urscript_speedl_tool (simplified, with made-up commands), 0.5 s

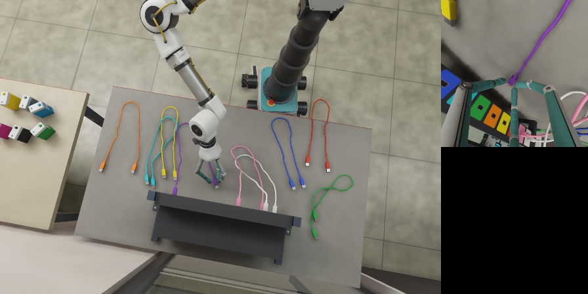R -18 1189 106, 15 81 -57, 96 3 29, 18, tips 0 -29 200, 8 5 200, -7 4 199. Base. Camera 1218, 0 98 20, 100 0 0

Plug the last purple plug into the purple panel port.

speedl(in_tool([0.009, -0.001, 0.016, 0.00, 0.00, 0.00]), a=5)
rq_move(229)
set_thumb([0.000, 0.000, 0.000])
set_index([0.003, -0.001, 0.001])
set_middle([0.000, 0.000, 0.000])
set_base([0.000, 0.000, 0.000])
